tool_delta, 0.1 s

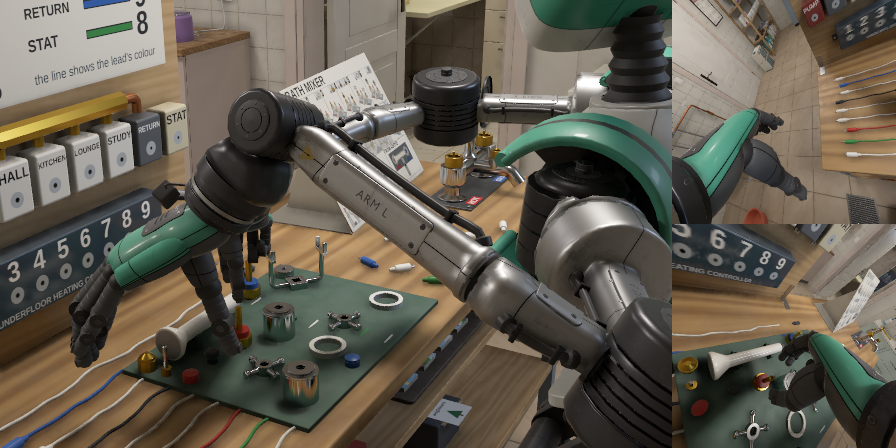R -143 538 1152, 1 100 1, -20 0 98, 46, tips 15 16 125, 23 78 125, 6 77 126, -10 40 66, -22 39 60. L -151 375 686, -1 100 0, 100 1 -2, 96, tips 15 12 123, 21 -106 124, 4 -106 125, -13 -107 122, -28 -104 102. Base. Camera 648, 0 36 93, 100 0 0

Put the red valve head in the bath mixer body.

R500500511500501500499t500500499i500500500r500500500l500500500 L500500500
